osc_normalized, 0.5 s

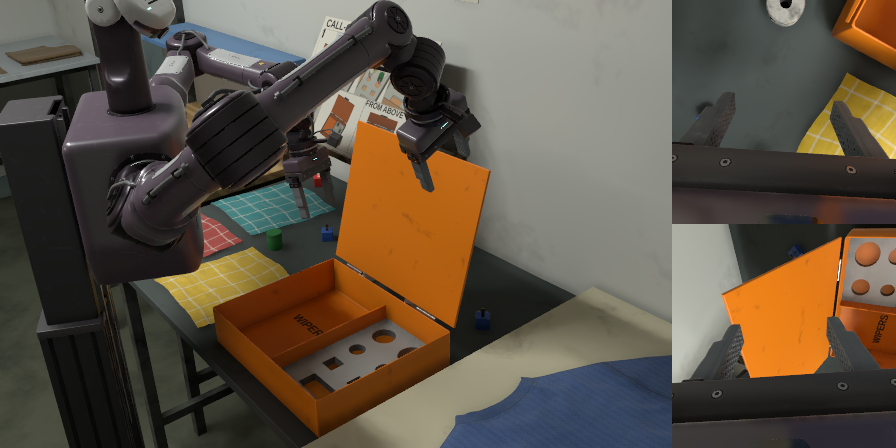R 538 -186 1180, 32 34 -89, -81 -38 -44, 77. L 390 248 933, 14 -19 -97, -71 -71 4, 88. Base. Camera 175 -1244 1646, 15 88 -45, 98 -20 -6

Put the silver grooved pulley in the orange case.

[0.152, 0.114, 0.014, -0.041, 0.067, 0.001, -0.18, 0.177, -0.136, -0.172, -0.190, -0.165, -0.173, -0.46, 0.000, 0.000, 0.000]
